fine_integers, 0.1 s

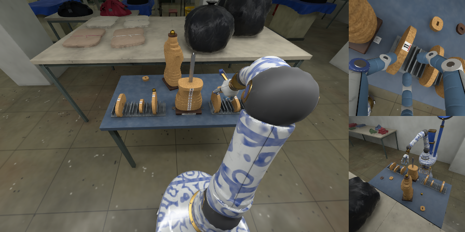R 574 -202 166, 60 -6 -80, -8 -100 2, 39, tips 0 -27 146, 24 14 147, -24 14 147. Base. Head -7 49. Camera 17 141 644, 66 -8 -75, -12 -99 0
57377,-20179,16621,29405,-1066,9750,3898,0,-2750,14637,2367,1363,14687,-2377,1414,14677,0,0,0,-1207,8491

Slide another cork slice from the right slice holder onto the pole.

57481,-20149,16249,29569,-1029,9655,3937,0,-2790,14638,2367,1358,14691,-2375,1409,14681,-3,0,-3,-1190,8496
